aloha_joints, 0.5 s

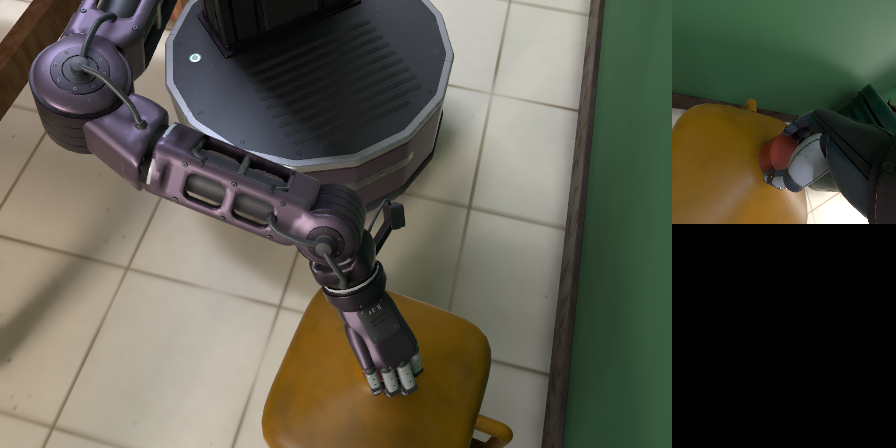R joints 88 50 -103 93 58 -49 52, 586 -213 384, -1 -1 -100, 100 8 -1, 45, tips 14 13 104, 18 69 105, 4 72 105, -11 66 102, -23 66 92. Torso joints 134. Camera 763 -378 1108, -43 24 -87, 50 87 0
[1.533, 0.877, -1.803, 1.617, 1.018, -0.861, 0.915, 0.56, 0.014, 0.013, 0.104, 0.018, 0.069, 0.105, 0.004, 0.072, 0.105, -0.011, 0.066, 0.102, -0.023, 0.066, 0.092, 0.134]

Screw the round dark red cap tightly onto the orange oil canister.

[1.470, 0.747, -1.738, 1.603, 0.819, -1.296, 1.590, 0.38, 0.014, 0.047, 0.094, 0.017, 0.049, 0.101, 0.003, 0.061, 0.103, -0.010, 0.062, 0.102, -0.023, 0.066, 0.092, 0.134]
